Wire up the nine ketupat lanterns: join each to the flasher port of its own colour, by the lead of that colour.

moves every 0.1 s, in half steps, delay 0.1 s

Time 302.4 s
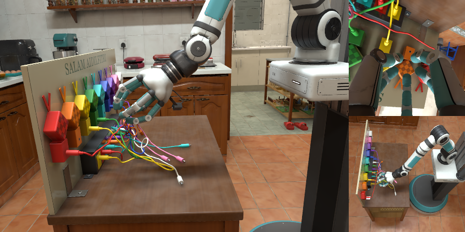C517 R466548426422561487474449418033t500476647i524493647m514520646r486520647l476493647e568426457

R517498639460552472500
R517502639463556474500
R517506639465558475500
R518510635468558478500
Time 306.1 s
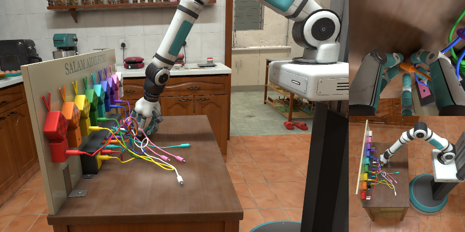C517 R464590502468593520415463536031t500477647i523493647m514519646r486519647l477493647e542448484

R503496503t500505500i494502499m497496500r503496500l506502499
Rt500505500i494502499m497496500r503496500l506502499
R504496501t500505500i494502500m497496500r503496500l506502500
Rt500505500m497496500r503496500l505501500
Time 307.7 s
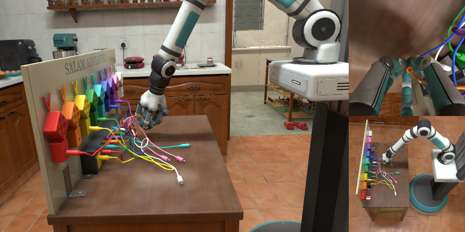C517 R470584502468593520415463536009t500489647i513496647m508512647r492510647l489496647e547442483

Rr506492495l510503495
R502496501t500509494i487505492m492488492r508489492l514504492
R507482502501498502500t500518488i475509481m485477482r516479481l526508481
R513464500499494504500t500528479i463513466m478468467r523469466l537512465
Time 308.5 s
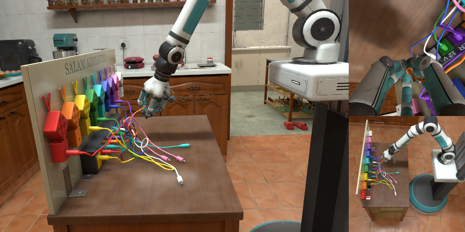C517 R472569500458590513413456522006t500491645i511496646m507511646r493509646l491497645e557432484

R501434462508456520500
R501462468508470514500
R500480473507480510500
R499484475507484510500
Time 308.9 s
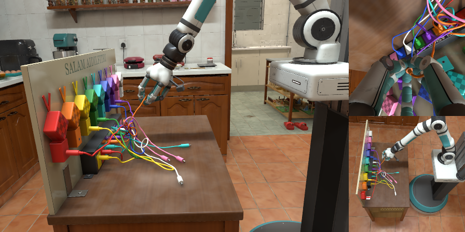C517 R471556492444583504417444495006t500491645i511496646m507511646r493509646l491497645e568424482

R501482475508484512500
R501482475507482510500
R501484475507480508500
R497482463510476512500
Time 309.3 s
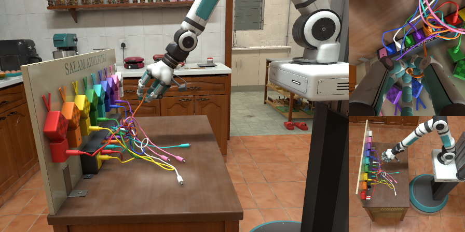C517 R470553486438578501423439481006t500491645i511496646m507511646r493509646l491497645e570422481

R495480441518468518500
R495480422525460522500
R494482410530456522500i460516459m476464458
R491486400535454525500i459514457m475464457l540512457
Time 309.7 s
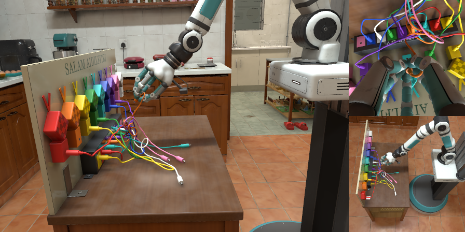C517 R469549472428570495440435454006t500491645i511496646m507511646r493509646l491497645e572421477

R488490393540454528500
R488494386546454528500
R489498380551454530500
R488502378557458531500
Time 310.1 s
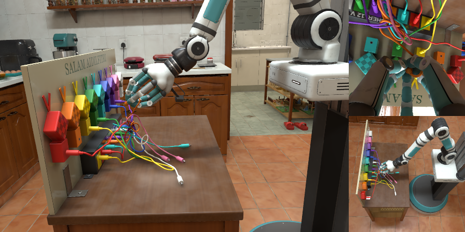C517 R465547448419557489474447419006t500491645i511495646m507511646r493509646l491497645e569423468

R489508382562462531500
R488514391564468533500
R483524409570476531500
R475532426571482528500
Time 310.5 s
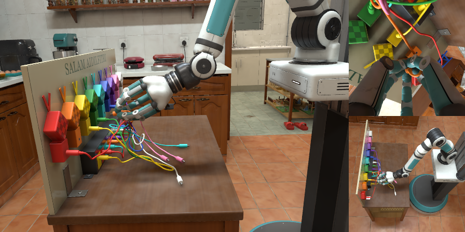C517 R462549424410542490505489401006t500490645i510495646m507511646r494509646l491497645e562431453

R458542446558492524500
R445548463541500519500
R447542478522502512500
R459526489506502506500
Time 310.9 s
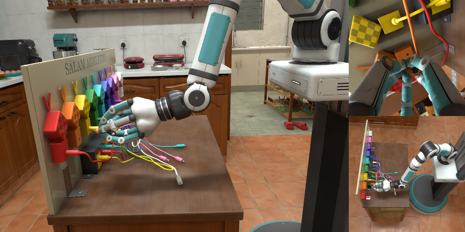C517 R452559413404529501508529405006t500490645i510494646m507510646r494509645l491497645e553448439

R474512497
R485506498
hold
hold
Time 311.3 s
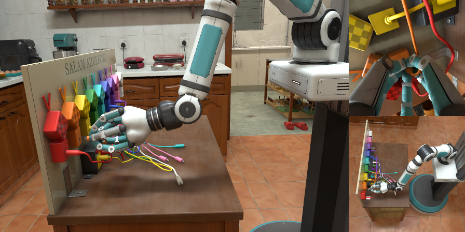C517 R447562412404528502507531405006t500490645i510493646m508510646r494509645l491497645e549455436

hold
hold
hold
hold
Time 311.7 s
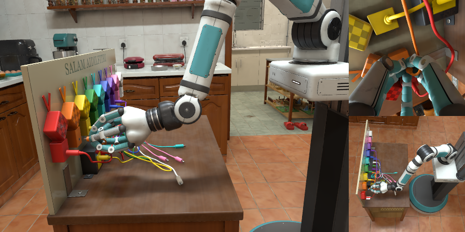C517 R447562412404528502507531405006t500490645i510493646m508510646r494509645l491497645e548455436

R498496501
R494496500497500497500
R489496499497498490500
R489494499497498490500
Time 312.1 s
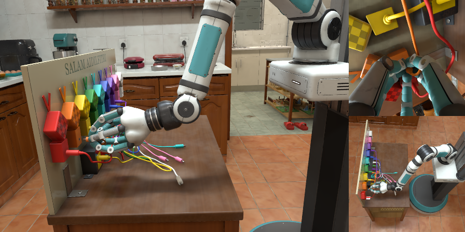C517 R446562412404529502507530405006t500490645i510493646m508510646r494509645l491497645e548455436

R492492500497498490500
R492494500498498492500
R490494501
R488496502
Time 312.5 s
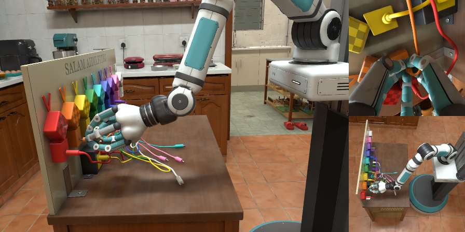C517 R444562412406535501510530405006t500490645i510493646m508510646r494509645l491497645e549453438

R488496502
R485496500
R484496501
R482496501
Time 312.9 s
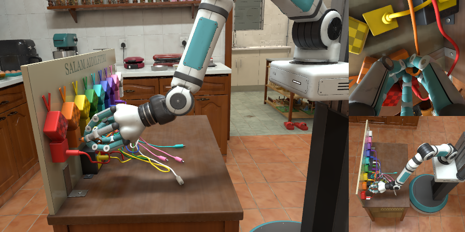C517 R444562412406535501511530405006t500490645i510493646m508510646r494509645l491497645e548453438

hold
R489500499
hold
hold
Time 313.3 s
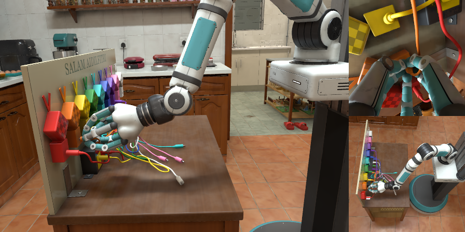C517 R443562412406535501510530405006t500490645i510493646m508510646r494509645l491497645e548454439

hold
hold
R485500500
R481500500
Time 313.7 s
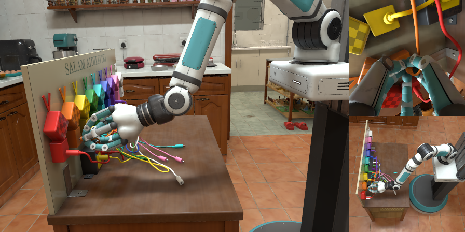C517 R443562412406535501510530405006t500490645i510493646m508510646r494509645l491497645e548454439

hold
hold
hold
hold
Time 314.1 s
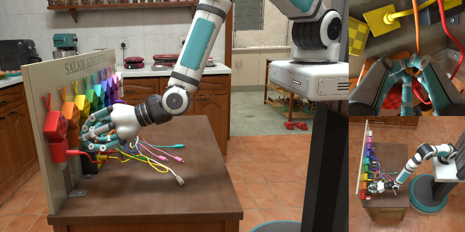C517 R442562412406535501510530405006t500490645i510493646m508510646r494509645l491497645e548454439

hold
R496498499r524466458
R500498500t500525480i465515466m477469466r521470467l534511467
R504496501t500508492i484508486m489485486r509487487l515504487
R509494501t500490500i507501499m503504498r495506499l492497499
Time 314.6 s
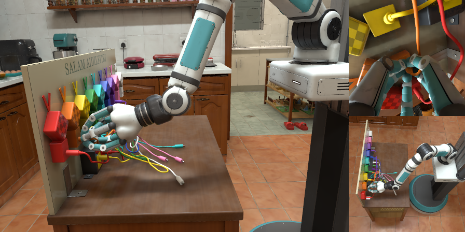C517 R442562412406535501510530405006t500490645i510493646m508510646r494509645l491497645e548454439

Rt500486501i513499500m506510500r491511501l486495501
Rt500485502i514500501m507511501r490513502l484495502
Rt500492502i512501502m506509502r493509503l489497503
Ri509502501m502503501r498503501l496499501
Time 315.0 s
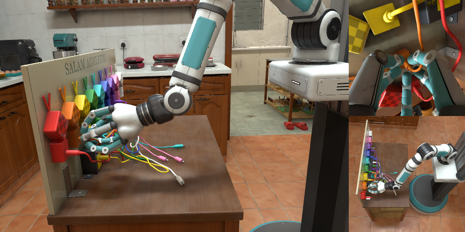C517 R443561412406535500511530405027t500477646i520491645m513517645r488517645l480493645e549453439

Rt500501501i507502502
Rt500501500
hold
Ri504501501
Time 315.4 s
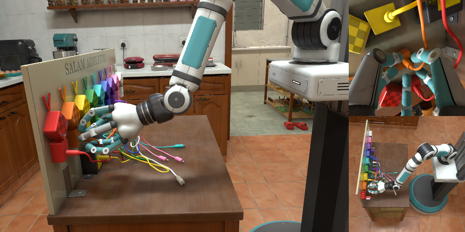C517 R443561412406535500511529405034t500475647i525492646m515520646r485520646l476492646e549453439

Ri503501501
hold
Ri502502501
hold
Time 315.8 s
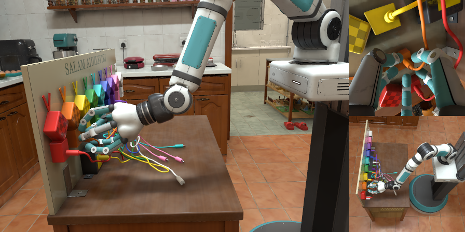C517 R443561412406535500511529405033t500475647i525492647m515520646r485520646l476492646e549453439

R505498503i502501501
R511496503i502501501
R522490504499498498500i501501501
R532484503501498496500
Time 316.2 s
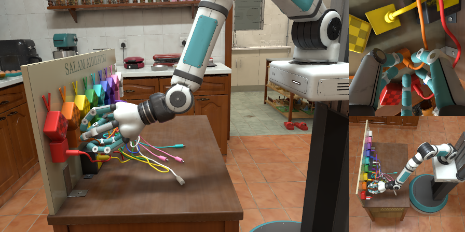C517 R444561412407536500511529405033t500475647i525493647m515520646r485520646l476492646e549452439

R556472504491498492500
R579460505475500487500
R577456512454508479500i499501499
R556464520432520470500i498499499
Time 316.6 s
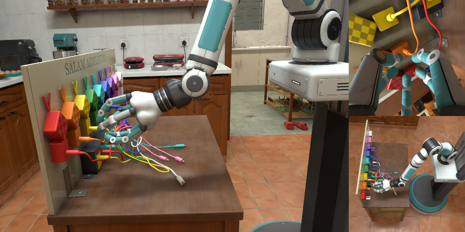C517 R457555412410543495513516402033t500475647i525494648m515520646r485520646l476492646e556442442

R540478534424530464500
R534488544426536462500
R535498552431542460500
R537506560438546460500
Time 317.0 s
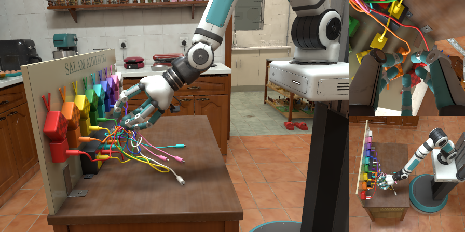C517 R466551420421560487487463408033t500475647i524492647m515520646r485520646l476492646e565429452

R539512566444548461500
R542518569453550462500
R541520567460548464500
R533516555468542472500
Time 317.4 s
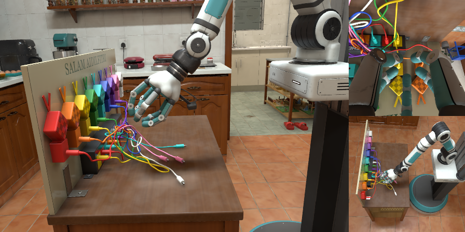C517 R475555433436575486445442440033t500475647i524492647m515520646r485520646l476492646e570424460

R526512544478534477500
R524512539483530480500
R524512539484528482500
R529514546483534478500
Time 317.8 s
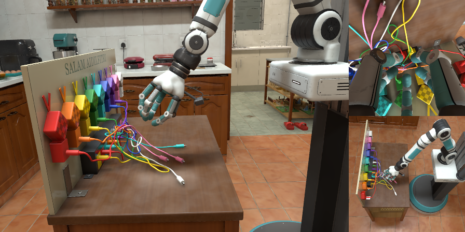C517 R481559442446583488423445467033t500475647i524492647m515520646r485520646l476492646e571423465

R538520562479548471500
R543524573476560468500
R542524569480560468500
R538524562485556471500
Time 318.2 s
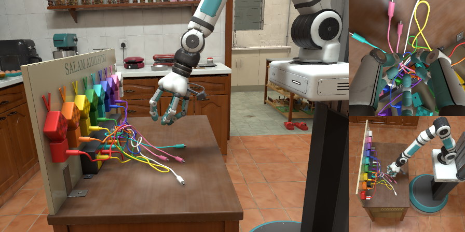C517 R489563455461592491408462507033t500475647i524492647m515520646r485520646l476492646e571422469

R536522558487554472500
R536520558489558470500
R536520558491564469500
R532522551496570468500
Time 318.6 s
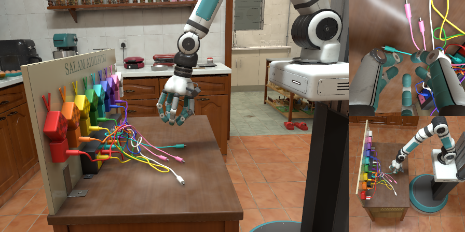C517 R498569468479598495414484549033t500475647i524492647m515520646r485520646l476492646e569423473

R525522542500572466500
R518526532503564470500
R512536519505548475500
R507540508505528482500
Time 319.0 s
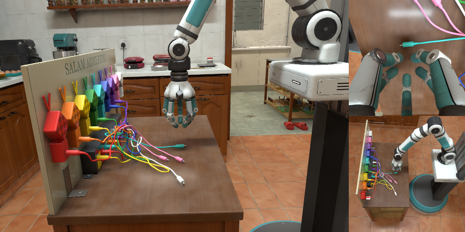C517 R503575476501600500446500584033t500475647i524492647m515520646r485520646l476492646e562428476

R502530501503512489500
R502516499
hold
R501500502
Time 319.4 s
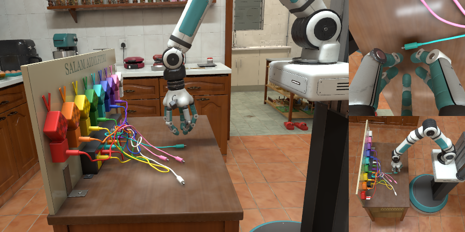C517 R504581476509600502454503589033t500475647i524492647m515520646r485520646l476492646e555433476

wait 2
R502498501
hold
R499502496496500493500
R495508489489502485500
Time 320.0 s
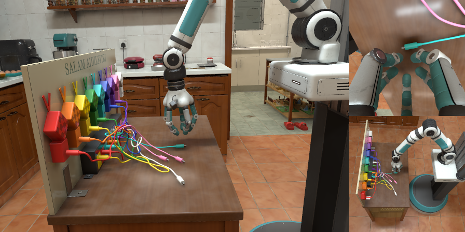C517 R504581476509600502454502589033t500475647i524492647m515520646r485520646l476492646e555433476

R493512485485502479500
R493512485485500479500
R493510485485500479500
R493510485485500479500
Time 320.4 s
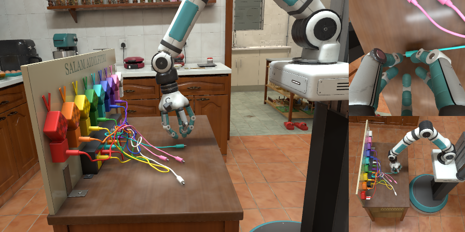C517 R502583473522597493456517588033t500475647i524492647m515520646r485520646l476492646e549439477

R494512487483502478500
R494514487485502479500
R497516490490500486500
R501518496
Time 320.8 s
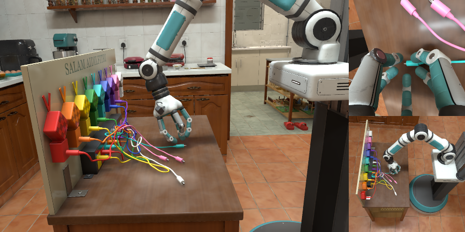C517 R501586469537591482461533586033t500475647i524492647m515520646r485520646l476492646e541449479

R502514501
R502508501
R509504501m500500501
R519502500
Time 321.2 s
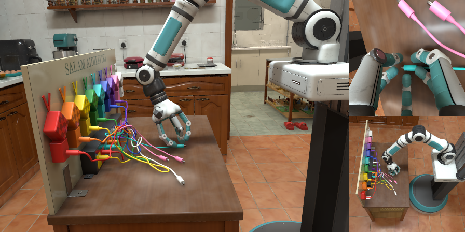C517 R501589469539590480461536585032t500475647i524492647m514519646r485520646l476492646e539452479

R531502499m501502502
R541502498m502503502
R551500497m502504502
R557500495m503505503
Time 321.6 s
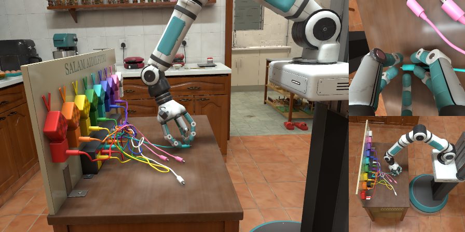C517 R506589468539590480461536585030t500475647i524492647m513517645r485520646l476492646e541449479

R555500496m503506503
R553502496
R543502497m503506503
R531500499m503507503
